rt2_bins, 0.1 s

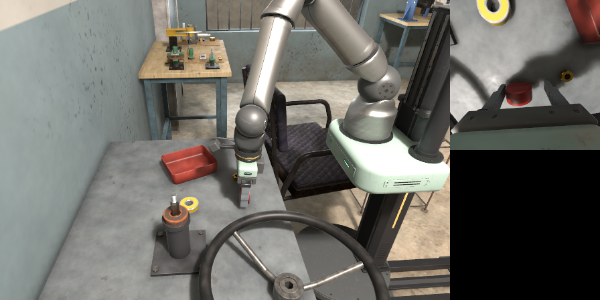R 464 191 23, 5 -1 -100, -9 -100 0, 80. Base. Camera 566 852 589, -6 -84 -54, -100 8 0

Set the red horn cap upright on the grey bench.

0 128 128 128 130 142 127 70 128 128 128
